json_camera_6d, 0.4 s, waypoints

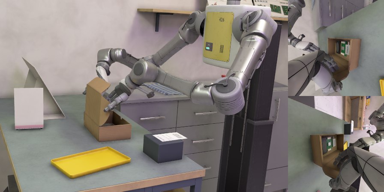R -261 -3 1666, -70 69 -20, 62 44 -65, 44, tips 13 19 134, 24 80 135, 6 80 135, -11 80 132. L -152 56 1437, -73 67 -13, 15 -3 -99, 38, tips 14 -23 134, 25 -76 135, 7 -78 134, -11 -80 132. Base. Camera 522, 6 -97 -22
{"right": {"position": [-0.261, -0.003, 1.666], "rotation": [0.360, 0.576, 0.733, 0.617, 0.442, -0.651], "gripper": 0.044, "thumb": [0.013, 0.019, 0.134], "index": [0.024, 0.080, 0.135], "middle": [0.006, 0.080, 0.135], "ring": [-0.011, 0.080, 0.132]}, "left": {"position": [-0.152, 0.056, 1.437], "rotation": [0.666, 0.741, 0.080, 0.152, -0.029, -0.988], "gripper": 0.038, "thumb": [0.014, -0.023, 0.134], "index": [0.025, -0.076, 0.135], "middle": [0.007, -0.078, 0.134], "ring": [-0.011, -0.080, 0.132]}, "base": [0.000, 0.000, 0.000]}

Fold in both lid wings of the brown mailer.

{"right": {"position": [-0.249, -0.002, 1.664], "rotation": [0.516, 0.592, 0.618, 0.446, 0.430, -0.785], "gripper": 0.039, "thumb": [0.014, 0.024, 0.133], "index": [0.024, 0.079, 0.135], "middle": [0.007, 0.079, 0.135], "ring": [-0.011, 0.079, 0.131]}, "left": {"position": [-0.148, 0.053, 1.449], "rotation": [0.679, 0.685, 0.263, 0.359, 0.003, -0.933], "gripper": 0.042, "thumb": [0.014, -0.021, 0.134], "index": [0.025, -0.079, 0.135], "middle": [0.007, -0.079, 0.135], "ring": [-0.011, -0.080, 0.132]}, "base": [0.001, 0.001, 0.000]}
